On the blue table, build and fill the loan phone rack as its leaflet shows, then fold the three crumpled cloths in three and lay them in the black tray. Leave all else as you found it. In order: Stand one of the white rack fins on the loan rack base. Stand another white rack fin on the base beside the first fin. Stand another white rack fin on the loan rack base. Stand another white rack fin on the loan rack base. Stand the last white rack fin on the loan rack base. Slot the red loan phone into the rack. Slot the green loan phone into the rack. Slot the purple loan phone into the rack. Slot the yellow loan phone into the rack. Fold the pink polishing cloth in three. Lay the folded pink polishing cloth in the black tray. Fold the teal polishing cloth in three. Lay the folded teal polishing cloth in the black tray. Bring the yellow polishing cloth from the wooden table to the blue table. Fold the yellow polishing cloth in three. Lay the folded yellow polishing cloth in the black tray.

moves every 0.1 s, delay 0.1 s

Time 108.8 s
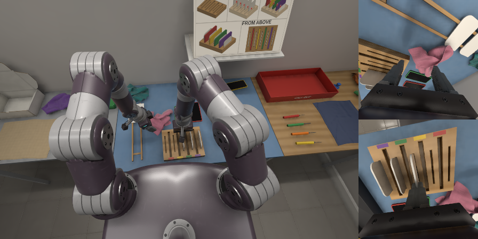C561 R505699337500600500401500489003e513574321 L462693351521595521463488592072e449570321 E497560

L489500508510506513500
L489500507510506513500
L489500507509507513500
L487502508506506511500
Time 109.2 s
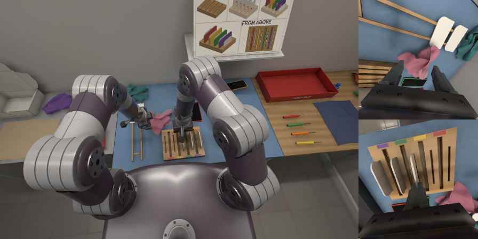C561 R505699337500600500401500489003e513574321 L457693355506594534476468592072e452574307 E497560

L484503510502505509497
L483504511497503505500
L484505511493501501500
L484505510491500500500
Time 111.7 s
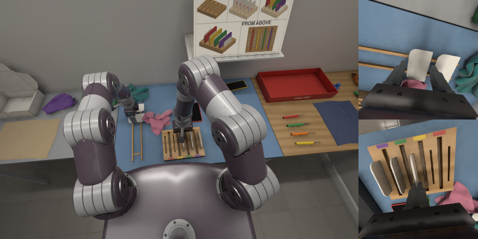C561 R505700337500600500401500489003e513574321 L432711371500600500486500599063e439596331 E497560

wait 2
R501501499
R501502499
R501503499
R501503499
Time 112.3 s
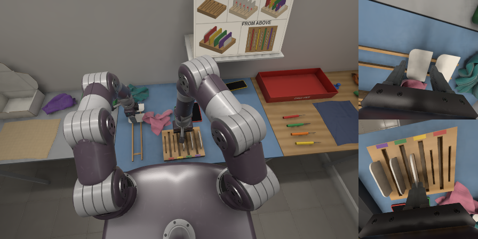C561 R505700337500600500401500489003e513575322 L432710371500600500486500599063e439596331 E497560

R501503499
R501503499
R501504499
R501504499
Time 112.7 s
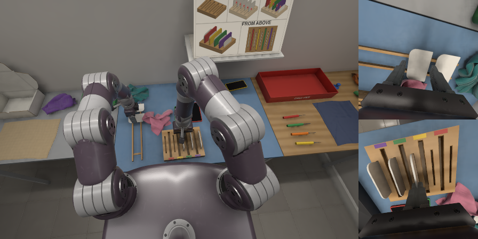C561 R505702337500600500401500489003e512577322 L432710371500600500486500599063e439596331 E497560

R501503499
R501503499
R501504499
R501504499
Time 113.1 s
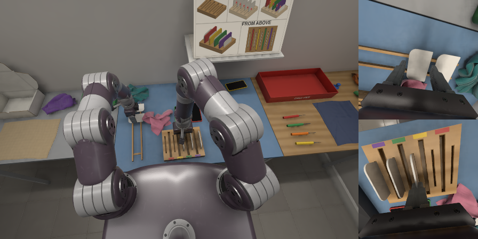C561 R505704337500600500401500489003e512578323 L432710371500600500486500599063e439596331 E497560

R501503499
R501503499
R501504499
R501499499500500500500
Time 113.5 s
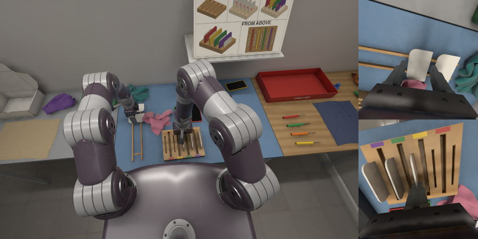C561 R505705337500600500401500489003e512580324 L432711371500600500486500599063e439596331 E497560

hold
R501499499500500500500
hold
hold
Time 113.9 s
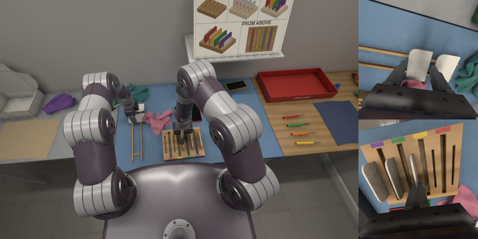C561 R505705337500600500401500489003e512580323 L432710371500600500486500599063e439596331 E497560

hold
R501499499500500500510
R501499499501500500509 L501500499
L502502500
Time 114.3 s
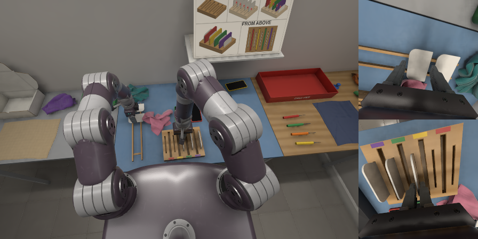C561 R505705337500600500401500489013e512580323 L432711371500600500486500599063e439596331 E497560

L502503500
L502504500
L501504500
L501504499
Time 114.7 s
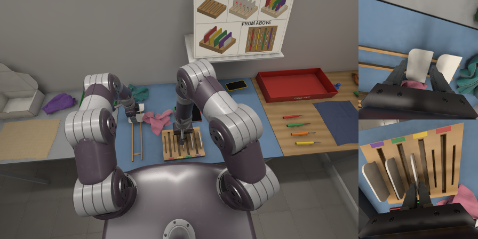C561 R505705337500600500401500489012e512579323 L433713372500600500486500599063e439597332 E497560

L501504499
L501504499
L501504499
L500505499
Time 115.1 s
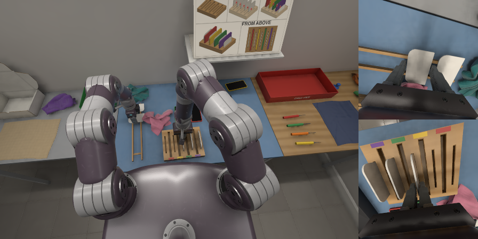C561 R505705337500600500401500489012e512579323 L433715372500600500486500599063e439599332 E497560

L500504499
L501502500
L501501500
hold
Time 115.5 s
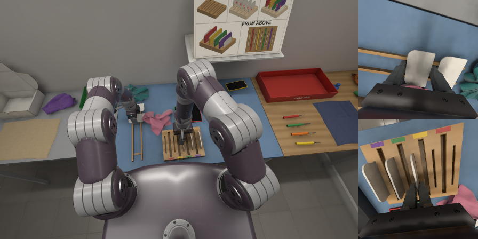C561 R505705337500600500401500489012e512579323 L433717372500600500486500599063e439601332 E497560

hold
hold
L501499499500500500485
hold
hold
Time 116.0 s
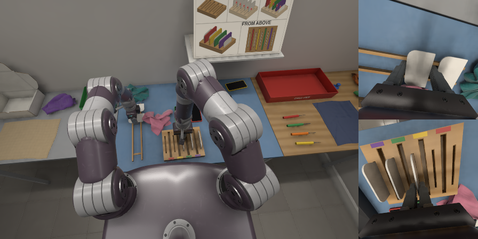C561 R505705337500600500401500489012e512579323 L433717372500600500486500599059e439602332 E497560

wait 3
R501496499 L500496499
R501491499 L500493499
R501485499 L498488498
R500481499 L495483497
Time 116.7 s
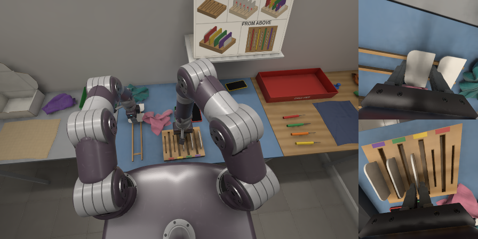C561 R505703336500600500401500489012e512578322 L433716372500600500486500599059e439600332 E497560

R499478499 L491479496
R497477499500500500503 L490478496501500500500
R493476498 L497480492505500500500
R490476498 L508482487509500501500
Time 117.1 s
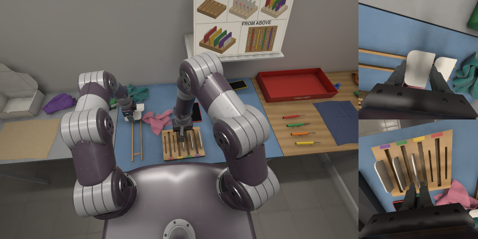C561 R504694336500600501401500489015e513570319 L429708371500600501486499599059e437593330 E497560

R490476497 L519484483513500501500
R490476497500500501503 L526486481516500500500
R490478498 L524488482515500501500
R492482498 L520490483513500501500
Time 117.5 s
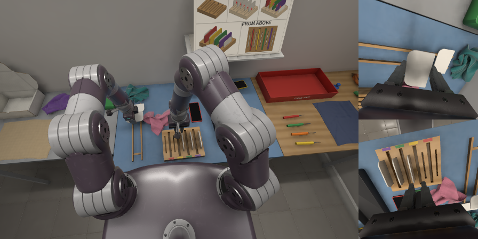C561 R499684336500600501401500489018e513562313 L436701364499598520486480597059e441581322 E497560

R493485498 L518492485511501500500
R496491498 L511496489506500500500
R499496499
Re500500501 L501501499e500504495
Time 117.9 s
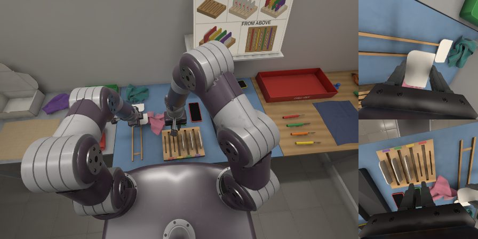C561 R496678336499600501401500489018e513558311 L442697360498593535486465593059e446582306 E497560

hold
R499497499 L504498496502500500500
R497492497 L508495491506500501500
R495488497 L512493488508500501500
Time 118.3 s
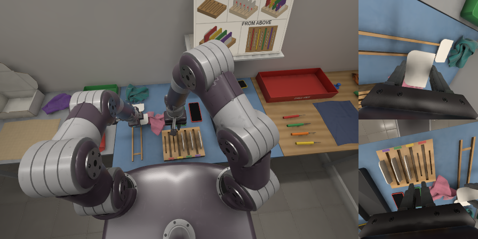C561 R496677336499600500401499489018e513557309 L443698358498593536486464592059e447583301 E497560

R495487498 L515492488509500500500
R495488499500500500503 L517493488507500498500
R495489500e500497496 L518494487504498495500e505490498
R497492499e500498496 L516496487500496492500e502489504
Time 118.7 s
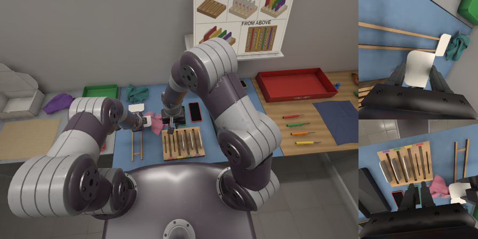C561 R493672336499600501401500489019e513554307 L449695354498588547485453587059e450581296 E497560

Re500499498 L513497489495495489500e498488512
L510498490491494487500
L508499491489494487500
L508500492489494487500
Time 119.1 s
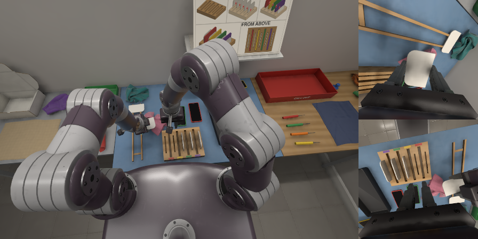C561 R492671336499600501401500489021e514554306 L454694349508590542472462588059e450576301 E497560

L509499492489494486500
L510498490490494486500
L510498490490494487500
L510498491490494487500
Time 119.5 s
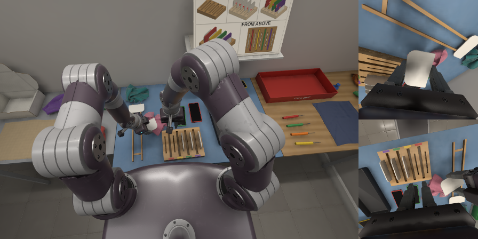C561 R493671335499600501401500489021e514554305 L458694345524593528458484589059e446572314 E497560

L509498491489493486500
L509497492489493486500
L509497492490494486500
L510497492490494487500
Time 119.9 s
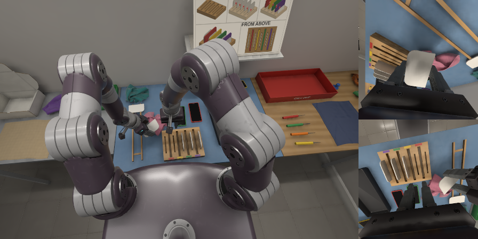C561 R493671335499600501401500489021e514554306 L462693342540590516449508585059e440572322 E497560

L510497492490494487500
L510497492490494487500
L510496492490494487500
L509496492490493487500
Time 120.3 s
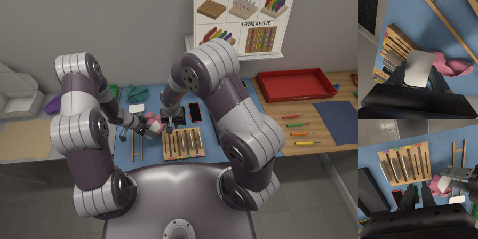C561 R493671335499600501401500489021e514554306 L466692338556582507445531577059e435575326 E497560

L509496492489494486500
L509495493490494486500
L509496493490494487500
L510496493490494487500
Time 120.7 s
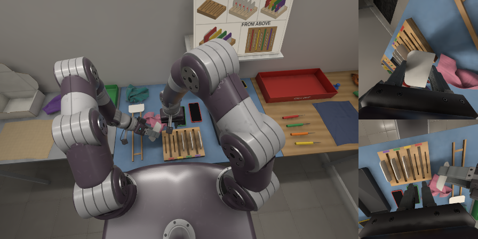C561 R493671335499600501401500489021e514554306 L470690335572570500447554565059e430581328 E497560

L510495493490493487500
L509495493490493487500
L509495493490494486500
L509495493490494486500
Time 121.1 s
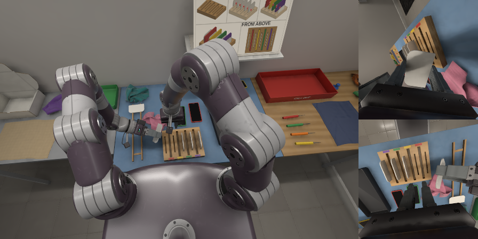C561 R493671335499600501401500489021e514554306 L474689333584554498453574549059e426588329 E497560

L508495494490494487500
L508495494490494487500
L509495494490493487500
L509495494490493487500
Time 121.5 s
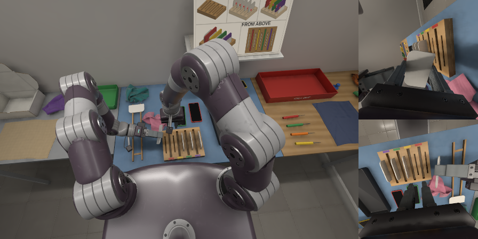C561 R493671335499600501401500489021e514554306 L477687330593536499466588532059e423597330 E497560

L508495494490494487500
L508495494490494487500
L508495494490494487500
L509495495490494487500
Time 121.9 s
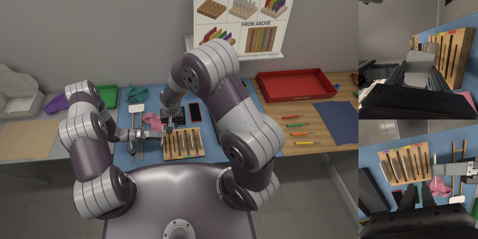C561 R493671335499600501401500489021e514554306 L481685328598517504483597515059e421606330 E497560

L511495496491494488500
L517496498494496492500
R501499499 L525498500497498496500
L526499501499499498500
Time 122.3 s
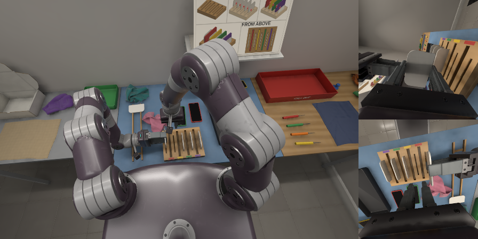C561 R493671335500600501401500489021e514554306 L486683327599501511499600501059e424614331 E497560

L521499501
L512499500
L505499499
hold
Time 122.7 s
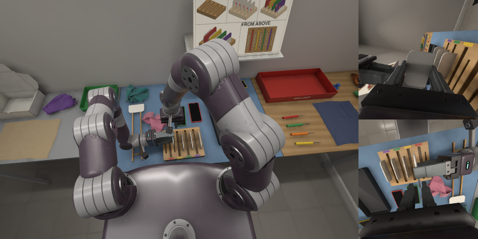C561 R492671335499600501401500489021e513554305 L494683327599500511500600500059e432615334 E497560

hold
hold
R501502499
R501506499500500500497
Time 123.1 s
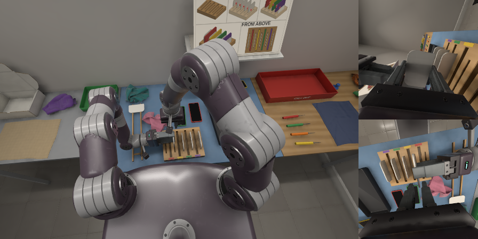C561 R492671335499600501401500489021e514554306 L494683327599500512500600500059e433615334 E497560

R500510498
R500512498500500500496
R500513499
R501513499
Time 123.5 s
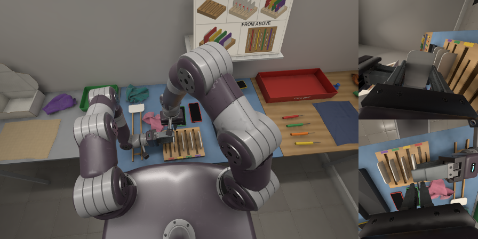C561 R492676335500600500401500489014e512557307 L494683327599500511500600500059e433615334 E497560

R501511499
R501507499
R501503499
R501501499500500500497
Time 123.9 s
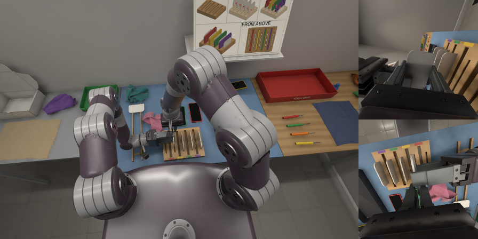C561 R492681335500600500401500489014e510560310 L494683327599500511500600500059e433615334 E497560

R501499499500500500497
hold
hold
hold
R500500499500500500489
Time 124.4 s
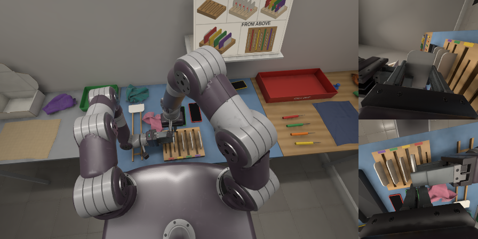C561 R492681335500600500401500489011e510561310 L494683327599500511500600500059e433615334 E497560

hold
R501499499
hold
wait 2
L500499500500500500513
